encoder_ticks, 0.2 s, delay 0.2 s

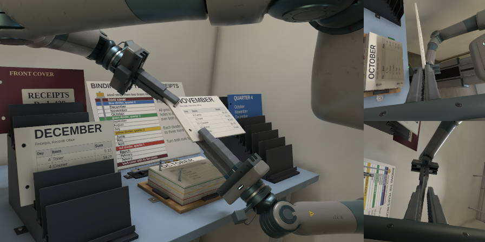R joints -1 12 -69 102 -131 -53 20, 395 108 189, 75 35 56, -57 -8 82, 14. L joints 77 44 -87 90 -39 85 -25, 493 138 259, -61 -63 -49, -57 -9 82, 4. Torso joints 744. Base. Camera -177 580 383, 80 -57 -21, -56 -82 10
2039,2182,1269,3208,561,1445,2278,14,2924,2554,1062,3074,1609,3021,1769,4,744,0,0,2048

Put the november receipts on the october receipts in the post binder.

2038,2181,1268,3207,560,1444,2278,0,2923,2554,1063,3073,1611,3022,1767,0,744,0,0,2048
